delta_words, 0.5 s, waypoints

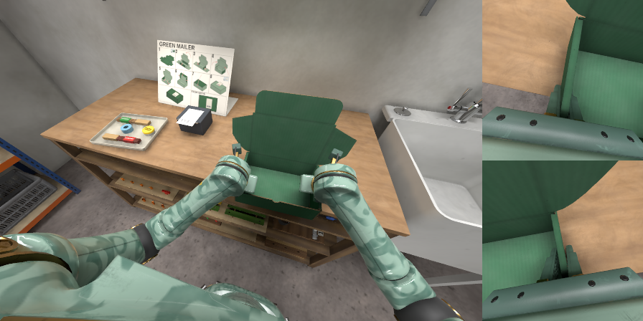R 243 461 275, 24 84 49, 96 -13 -25, 15. L -1 474 298, 11 87 47, 96 4 -28, 10. Base. Head 17 50. Camera 1296, 0 77 64, 100 0 0

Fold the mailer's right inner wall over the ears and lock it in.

R right 2 down 2 cw 1 tipleft 1 close 9 L right 0 tipaway 1 tipleft 2 close 10 B500500500
